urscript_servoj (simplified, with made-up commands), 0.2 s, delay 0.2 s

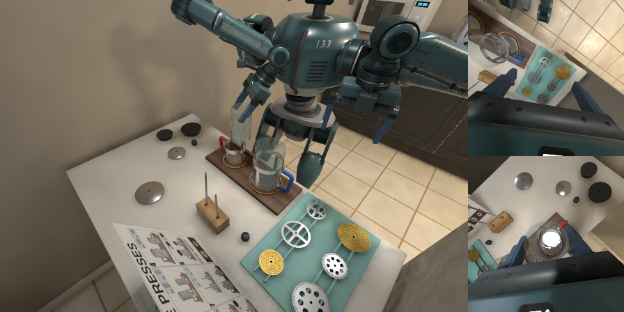R joints 119 16 -106 132 -88 98 155, 332 -107 1039, 41 -40 -82, -70 -72 0, 74. L joints 102 59 -75 123 -71 107 -107, 348 228 1108, 0 0 -100, -10 99 0, 110. Torso joints 405. Base. Camera 862 226 1424, -61 -40 -68, -55 83 0
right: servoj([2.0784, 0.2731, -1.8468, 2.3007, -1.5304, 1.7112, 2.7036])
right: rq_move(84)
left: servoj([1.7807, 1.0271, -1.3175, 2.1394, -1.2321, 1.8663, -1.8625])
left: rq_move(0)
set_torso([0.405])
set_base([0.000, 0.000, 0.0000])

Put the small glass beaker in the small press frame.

right: servoj([2.0677, 0.2512, -1.8482, 2.2977, -1.5420, 1.7061, 2.7041])
right: rq_move(98)
set_base([0.000, 0.000, 0.0002])
